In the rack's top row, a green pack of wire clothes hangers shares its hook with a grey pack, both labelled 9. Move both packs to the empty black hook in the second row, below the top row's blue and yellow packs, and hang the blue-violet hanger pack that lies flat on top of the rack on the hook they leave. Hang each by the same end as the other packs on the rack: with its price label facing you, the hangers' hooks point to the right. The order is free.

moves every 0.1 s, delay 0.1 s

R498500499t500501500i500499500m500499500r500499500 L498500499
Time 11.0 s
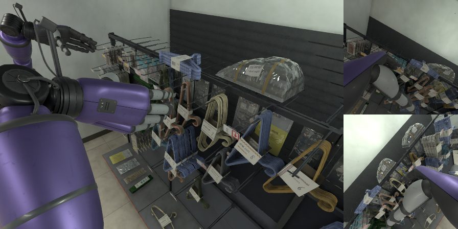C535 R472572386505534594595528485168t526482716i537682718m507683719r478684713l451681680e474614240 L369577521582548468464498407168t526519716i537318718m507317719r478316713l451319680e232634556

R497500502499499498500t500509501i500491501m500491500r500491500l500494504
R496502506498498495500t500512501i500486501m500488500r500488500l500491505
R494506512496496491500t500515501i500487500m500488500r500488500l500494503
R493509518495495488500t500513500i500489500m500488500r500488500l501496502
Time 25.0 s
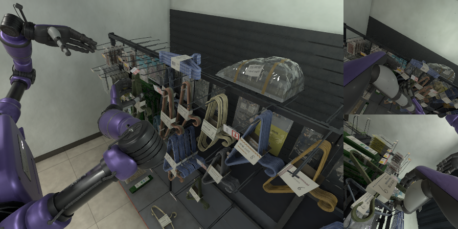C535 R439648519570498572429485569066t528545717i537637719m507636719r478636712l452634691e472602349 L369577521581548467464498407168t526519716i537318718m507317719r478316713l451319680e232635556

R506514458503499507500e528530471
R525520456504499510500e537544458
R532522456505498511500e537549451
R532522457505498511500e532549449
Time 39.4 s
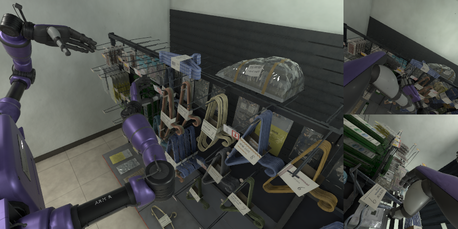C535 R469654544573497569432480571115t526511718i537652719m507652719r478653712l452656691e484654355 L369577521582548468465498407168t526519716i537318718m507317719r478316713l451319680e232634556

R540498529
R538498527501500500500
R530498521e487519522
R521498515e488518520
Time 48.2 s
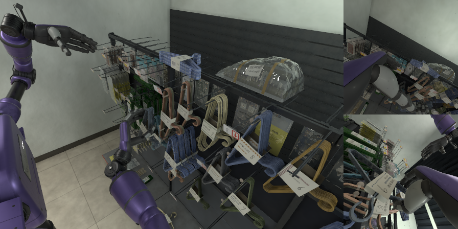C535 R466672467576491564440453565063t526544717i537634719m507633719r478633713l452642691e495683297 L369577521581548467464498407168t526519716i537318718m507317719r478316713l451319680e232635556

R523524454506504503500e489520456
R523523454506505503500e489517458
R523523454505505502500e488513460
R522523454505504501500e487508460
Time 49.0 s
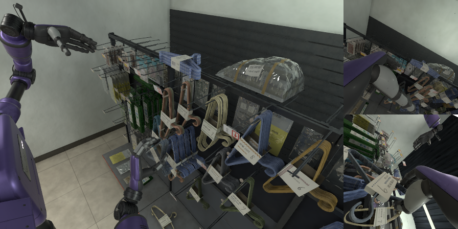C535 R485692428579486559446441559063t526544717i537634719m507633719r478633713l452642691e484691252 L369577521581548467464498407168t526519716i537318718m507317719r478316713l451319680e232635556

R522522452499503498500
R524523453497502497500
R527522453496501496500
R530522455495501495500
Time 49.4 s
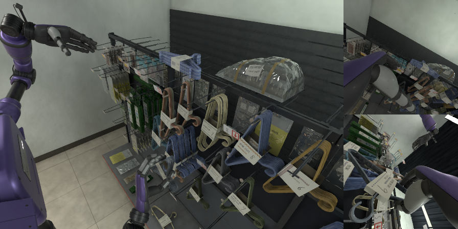C535 R494701408578484560443444560063t526544717i537634719m507633719r478633713l452642691e475684232 L369577521582548467464498407168t526519716i537318718m507317719r478316713l451319680e232635556

R534522457493501495500t500528493m500489497
R537521460492501495500
R541520463491500496500
R543519466491500496500
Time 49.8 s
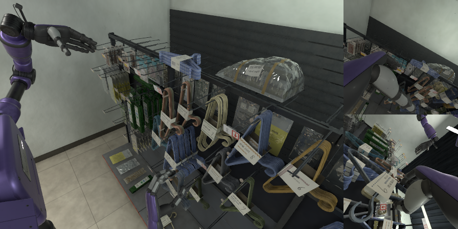C535 R508711391575483564436456563063t526544717i537634719m507633719r478633713l452642691e466674217 L369577521582548468464498407168t526519716i537318718m507317719r478316713l451319680e232635556

R545518468491501497500
R546518470491501497500
R546518472491501498500
R547517473492501498500
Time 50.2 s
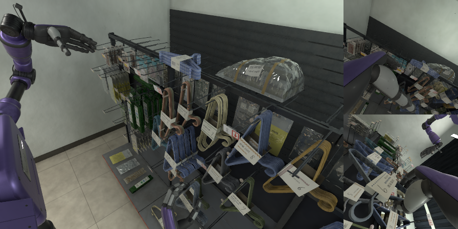C535 R527719379572487568432469566063t526544717i537634719m507633719r478632712l452642691e461669210 L369577521582548468464498407168t526519716i537318718m507317719r478316713l451319680e232635556

R547516474492501499500
R547516475492502499500e514503514
R546516477493502499500e516505517
R544515479494502499500
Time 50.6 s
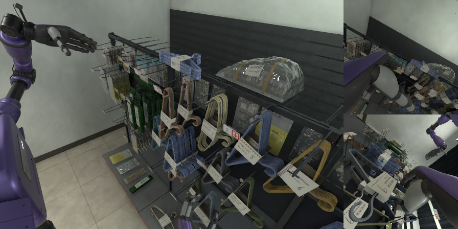C535 R544726370570492571430477567063t527544717i537634719m507633719r478632712l452642691e461667210 L369577521582548468464498407168t526519716i537318718m507317719r478316713l451319680e232635556

R536512483495502499500
R521506490496503500500
R508501495
hold
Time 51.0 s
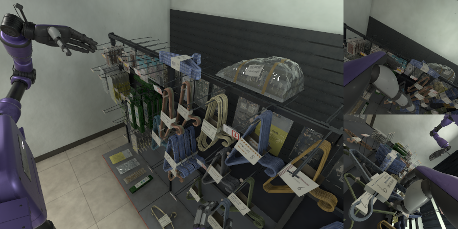C535 R560732364569496572428483568063t527544717i537634719m507633719r478632712l452642691e464668214 L369577521582548468464498407168t526519716i537318718m507317719r478316713l451319680e232635556

hold
hold
hold
hold
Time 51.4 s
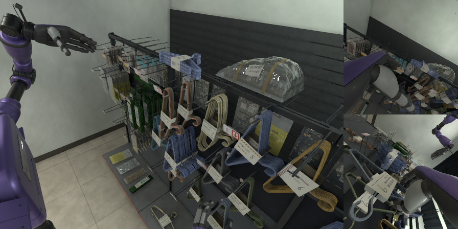C535 R560732363571497570431483570063t527544717i537634719m507633719r478632712l452642691e463668213 L369577521582548468464498407168t526519716i537318718m507317719r478316713l451319680e232635556

R499500499
R499501500
hold
hold
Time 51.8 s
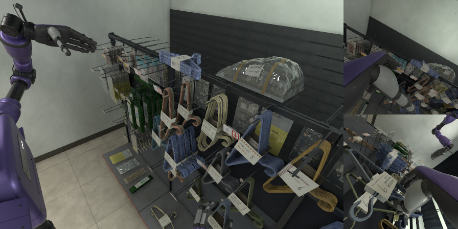C535 R560733363571497570430483570063t527544717i537634719m507633719r478632712l452642691e464668213 L369577521582548468464498407168t526519716i537318718m507317719r478316713l451319680e232635556

hold
R499498498
R500498499
R505495504
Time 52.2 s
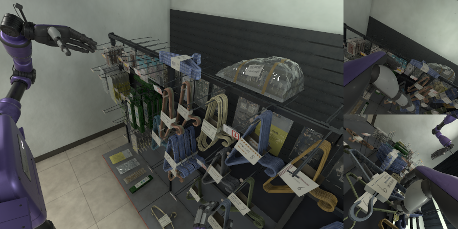C535 R561733363571497570430483570063t527544717i537634719m507633719r478632712l452642691e464668213 L369577521582548468464498407168t526519716i537318718m507317719r478316713l451319680e232635556

R511493510499501500500
R517494514
R519497516
R520498516
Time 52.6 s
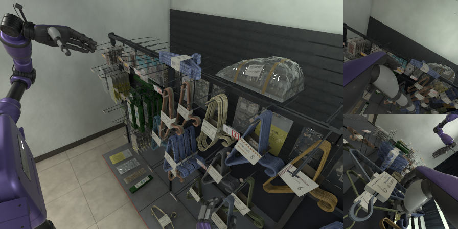C535 R566732368572497570431484570063t527544717i537634719m507633719r478632712l452642691e466669216 L369577521582548468464498407168t526519716i537318718m507317719r478316713l451319680e232635556

R519498515t498529493r501496500
R518498514
R518498514
R520499515
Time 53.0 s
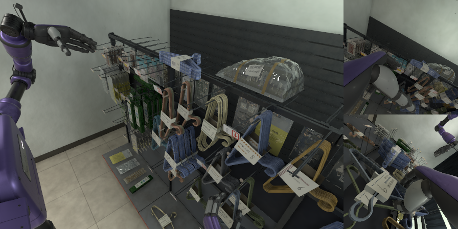C535 R575732375571497570430484570063t527544717i537634719m507633719r479632713l452642691e472672224 L369577521582548468464498407168t526519716i537318718m507317719r478316713l451319680e232635556

R522501518
R522503518
R519504516
R513506510
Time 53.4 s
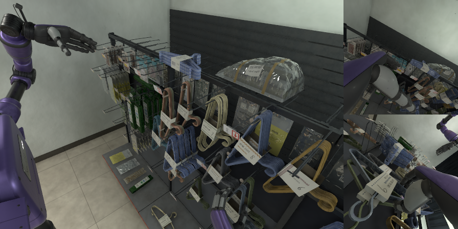C535 R585733383571497571430484570063t527544717i537634719m507633719r479632713l452642691e478676234 L369577521582548468464498407168t526519716i537318718m507317719r478316713l451319680e232635556

R506505505
R501503501
hold
R498499498499501500500
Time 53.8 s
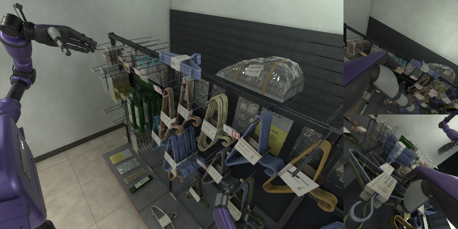C535 R589735386571497570431484570063t526544717i537634719m507633719r479632713l452642691e481678239 L369577521582548468464498407168t526519716i537318718m507317719r478316713l451319680e232635556

hold
hold
hold
Lt502496501i501492497m500511501r500502500
Lt502497500m499515501
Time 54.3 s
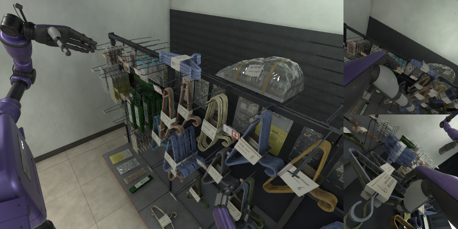C535 R588736385572498569431485571063t526544717i537634719m507633719r479632713l452642691e481678238 L369577521582548468464498407168t526519716i537318718m507317719r478316713l451319680e232635556

Lt502495500m498515501
Lt502490501m497511502
Lt502484502m500514500
Lt502482501m502514499
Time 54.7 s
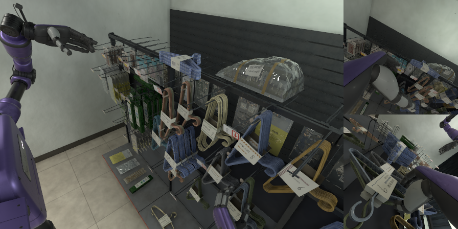C535 R588736385572498569431485571063t526544717i537634719m507633719r479632713l452642691e481678238 L369577521582548468464498407161t529511717i538312716m505335721r478318713l451319680e232635556

Lt502483500m503514499
Lt501489499m502514498
Lm501514498
Lm500514498
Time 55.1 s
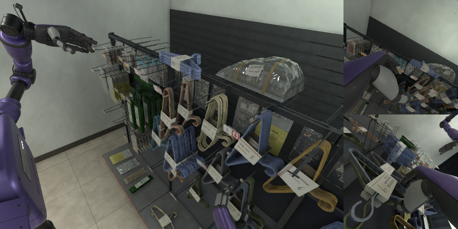C535 R588736385572498569431485571063t526544717i537634719m507633719r479632713l452642691e481678238 L369577521582548468464498407130t532489718i538312716m507354720r478318713l451319680e232635556

Lm500513497
Lm500513496
Lm500513496
Lm500513496
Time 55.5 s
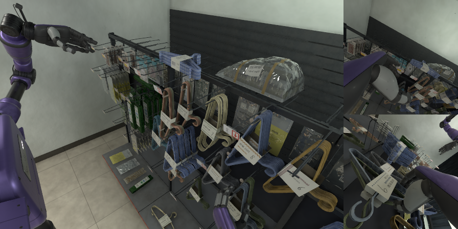C535 R588736385572498569431485571063t526544717i537634719m507633719r479632713l452642691e481678238 L369577521582548468464498407119t531488717i538312716m508372716r478318713l451319680e232635556

L497498498m500513495
L496497497m500512495
R499499498 Lm500512494
Lm501512494
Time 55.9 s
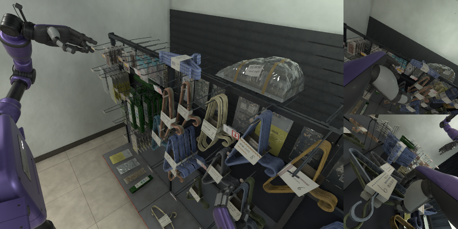C535 R588736385572498569431485571063t526544717i537634719m507633719r479632713l452642691e481678238 L368577521582548468464498407111t531488717i538312716m508389709r478318713l451319680e232635556

Lm501511494
Lm500511493
Rt499522495i500490499m501492499r500496499 L500498499m500511493
Rt500507499i500497500m500497500r500499500 L509497500501503502500m500510493
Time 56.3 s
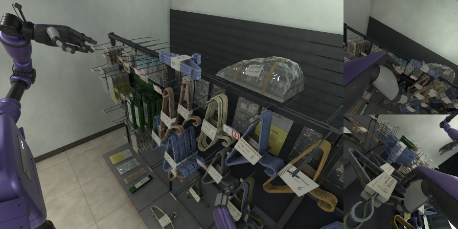C535 R589736385572498569431485571063t526544717i537634719m507633719r479632713l452642691e481678238 L368577521582548468464498407103t531487717i538312716m508405701r478318713l451319680e232634556

Rt500499500i500501500m500501500r500501500l500501500 L522497501503505504500m500510492
Rt500498500i500502500m500502500r500502500l500503500 L539497503506507506500m500510492
Rt499498500i500503500m500503500r500504500l500504500 L551497504508509507500m501509492
Rt500497500i500503500m500504500r500505500l500505500 L557497504510510508500m500509491e562487503
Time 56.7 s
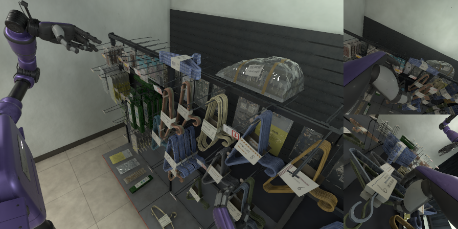C535 R588735385572498569431485571068t526541718i537636719m507635719r479634713l452644691e481678238 L377576522576554465458500409096t531487717i538312716m509419691r478318713l451319680e243631558

Rt500481500i500512500m500512500r500511500l500511500 L558498504511509507500m500509491e561485499
Rt500468499i500520500m500520499r500517500l500516497 L556497504512508506500m500508491
Rt500475500i500516500m500516500r500515500l500512497 L555496503512507505500m500508491
Rt500489500i500505500m500506500r500507500l500505498 L557495504512507504500m500507490
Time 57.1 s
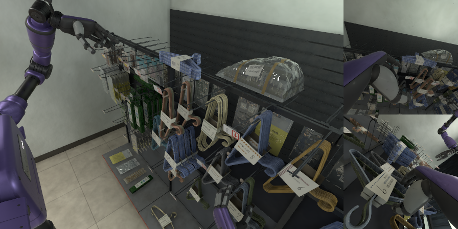C535 R589736385572498569431485571101t526522718i537650720m507649719r479646713l451658691e480678238 L401576524560570462442506419090t531487717i538312716m509430679r478318713l451319680e267622557

Ri500497500m500497500l500501500 L558495503511506503500m500507490
Rt500501500i500495500l500497501 L558494503510506502500m500506490e553487484
Rl500495502 L557494503510505501500m500506490
Rl500497501 L555493503510504500500m500506490
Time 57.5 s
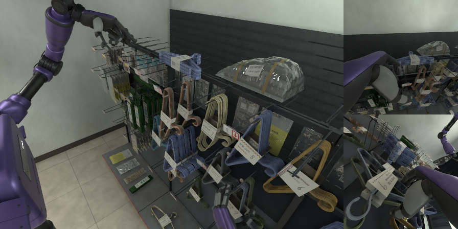C535 R589736385572498569431485571116t526511718i537654720m507653719r479654713l452660690e480678238 L425575527546582466430510430085t531487717i538312716m509440666r478318713l451319680e290613551

R497499498 L555495502511503499500m501505490
R491499493 L556498502512503499500m501505490
R482500486 L557501501513502498500m500504490e546491473
R474499479 L556505500514502498500m500504490e543494473
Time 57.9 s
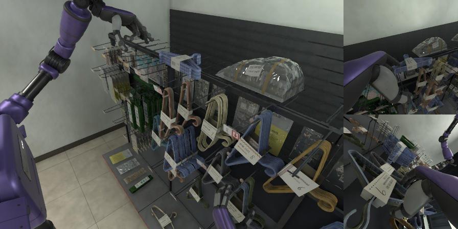C535 R587736384572498569431485571115t526511718i537652720m507652719r479654713l452657691e480677237 L449574529537589474422515440082t531487717i538312716m510447652r478318713l451319680e310604540

R468499474 L553507499516502498500m500502492
R464498471 L552509499517502498500m500500494
R461500470 L553513500518501497500m500499495
R461500470 L553516501518501497500m500499496
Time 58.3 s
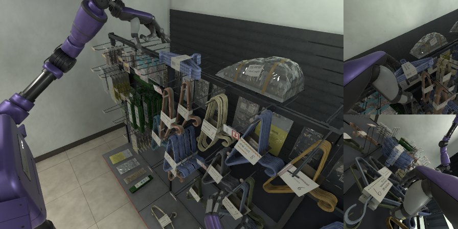C535 R575736374573498568432485572115t526511718i537652720m507652719r479654713l452657691e472674224 L472577531531594489416522450080t531487717i538312716m510450641r478318713l451319680e328597526

R463499472 L549516501517502498500m500499496
R470499477 L537512500514501498500m500498496
R478499483 L524507499511500497500m500498496
R488499491 L510502500m500498496
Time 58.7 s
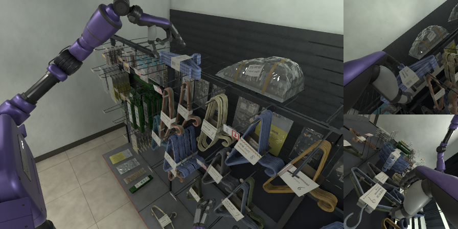C535 R560736363573498568432485572115t526511718i537652720m507652719r479654713l452657691e463668212 L493584533528596508413528461081t531487717i538312716m510448635r478318713l451319680e342595511

L500500501503499495500m500498496
Lm500498496
R499499501 Lm500498496
Lm500498496
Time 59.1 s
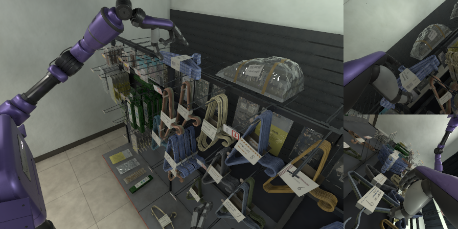C535 R557736361572497569431484571115t526511718i537652720m507652719r479654713l452657691e462668211 L497585533531594514414534462083t531487717i538312716m510445629r478318713l451319680e343597513

Lm500498497
R499499497 L499498496m500497497
L498498497m500497497
R499499499 L498499498m500497497
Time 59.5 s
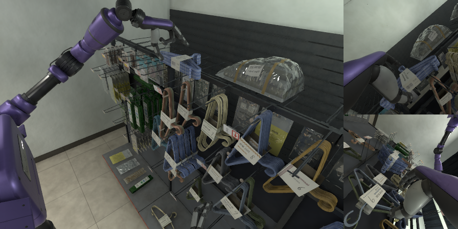C535 R557736361572497569431484571115t526511718i537652720m507652719r479654713l452657691e462668211 L497585533532594514414534462084t531487717i538312716m510443625r478318713l451319680e342598513

Lm500498497
Lm500498497
Lm500497497
Lm500497497
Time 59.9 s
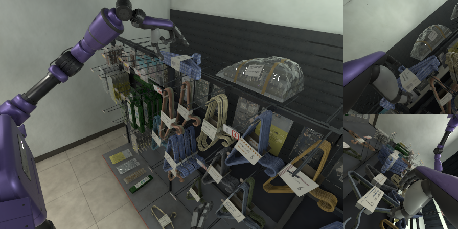C535 R557736361572497569431484571115t526511718i537652720m507652719r479654713l452657691e462668211 L497585533531594514414534462086t531487717i538312716m510439620r478318713l451319680e343598513

Lm500497497
Lm500497497
Lm500497497
Lm500497497
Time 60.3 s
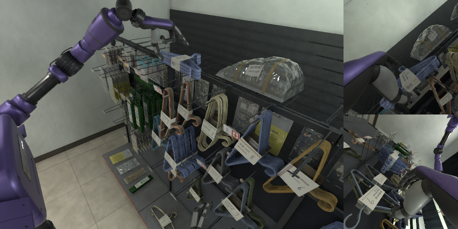C535 R557736361572497569431484571115t526511718i537652720m507652719r479654713l452657691e462668211 L497585533531594514414534462088t531487717i538312716m510435617r478318713l451319680e343598513

Lm500497497
Lm500497497
hold
hold
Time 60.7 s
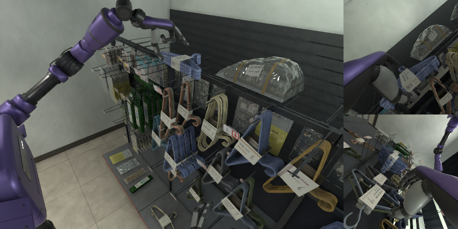C535 R557736361572497569431484571115t526511718i537652720m507652719r479654713l452657691e462668211 L497585533531594514414534462090t531487717i538312716m510430612r478318713l451319680e343598513

hold
hold
hold
L504505500
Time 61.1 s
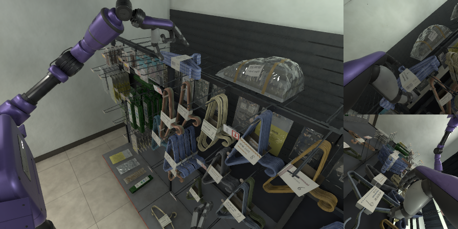C535 R557736361572497569431484571115t526511718i537652720m507652719r479654713l452657691e462668211 L497585533531594514414534462091t531487717i538312716m509429611r478318713l451319680e343598513

L511511501
R499500499 L519519503
L523521503501500500500
L521523503
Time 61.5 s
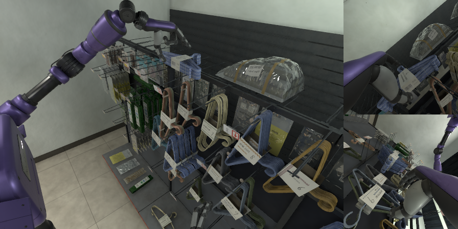C535 R557736360572497569431485571115t526511718i537652720m507652719r479654713l452657691e462668211 L502589535531594513414534462091t531487717i538312716m509429611r478318713l451319680e346599510

L515521501
L507518500e517510486
L500515500
L497513500
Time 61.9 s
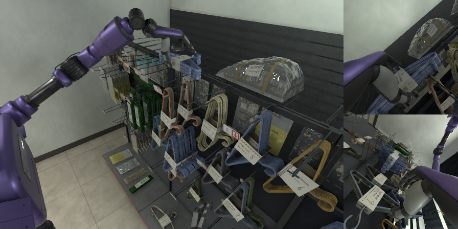C535 R557736360572497569431484571115t526511718i537652720m507652719r479654713l452657691e462668211 L510599536529595514413532462091t531487717i538312716m509429611r478318713l451319680e351602506

L497514499
L498515498
L499513498
L498507498
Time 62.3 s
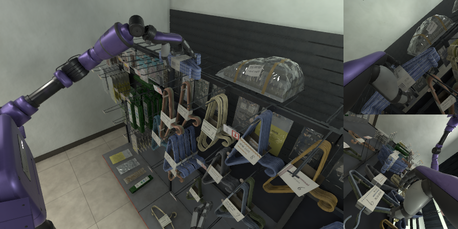C535 R557736361572498569431485571115t526511718i537652720m507652719r479654713l452657691e462668211 L510606537531594515414535462091t531487717i538312716m509429611r478318713l451319680e348607513

Li500497498
Li500495498m500500502
Li500494497m500501502
Lm500501502
